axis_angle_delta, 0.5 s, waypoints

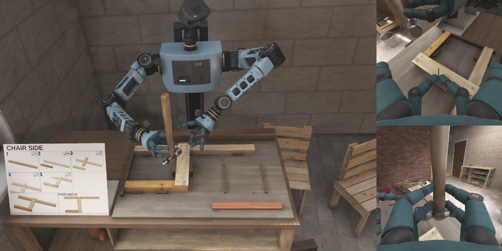R 674 -74 240, 60 80 1, 80 -60 2, 16, tips 19 -16 130, 19 16 131, -19 17 131, -19 -17 130. L 546 -3 169, 48 -67 -56, -82 -56 -3, 112, tips 19 92 115, 19 -92 115, -19 -9 132, -19 7 132. Base. Camera 1608 75 1083, -79 -6 -61, -3 100 -6

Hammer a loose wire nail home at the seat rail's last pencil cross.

right position: 0.0 0.0 0.1; rotation: 0.93 0.35 -0.07 0.1; gripper: 0.1; thumb: 0.0 2.4 -1.2; index: -0.1 -3.7 -2.4; middle: -0.1 -3.7 -2.4; ring: -0.1 3.7 -2.3
left position: -2.3 1.3 -0.2; rotation: -0.51 -0.32 -0.80 16.1; thumb: 0.0 0.0 0.0; index: 0.0 0.1 0.0; middle: 0.0 0.2 0.0; ring: 0.0 -0.1 -0.1
